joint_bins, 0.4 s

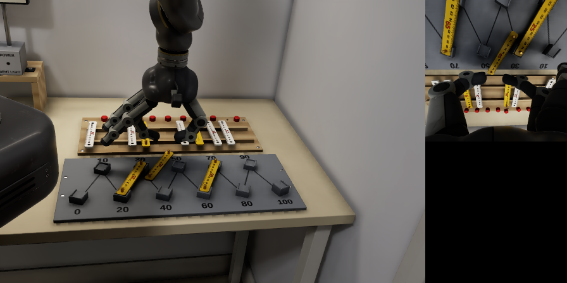R joints 8 41 9 114 -18 31 -126, 540 8 50, -2 3 -100, -59 80 4, 30, tips 0 -31 159, 30 123 158, 0 22 159, -30 123 158. Torso joints 783. Camera -144 -406 520, 79 35 -50, 45 -89 10

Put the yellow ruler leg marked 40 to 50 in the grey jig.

126 128 125 130 134 125 140 50 128 128 128 128 129 128 128 127 128 128 127 128 128
